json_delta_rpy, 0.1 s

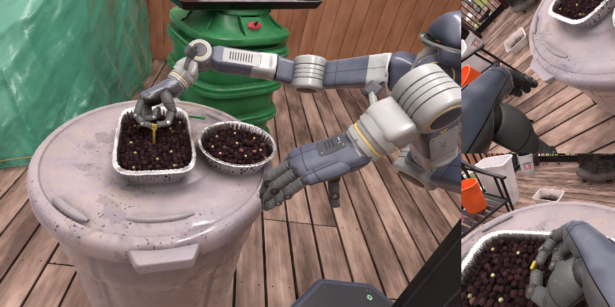R 705 -175 891, -12 70 -70, 99 17 1, 2, tips 18 34 106, 19 57 108, 7 44 68, -10 42 60, -21 40 55. L 390 85 963, 0 0 -100, -100 0 0, 96, tips 15 12 123, 21 -106 124, 4 -106 125, -13 -107 122, -28 -104 102. Camera 529 478 1327, -2 -81 -59, -99 -5 11

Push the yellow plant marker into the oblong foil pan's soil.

{"right": {"position": {"x": 0.0, "y": 0.2, "z": -5.8}, "grip": 0.00}}
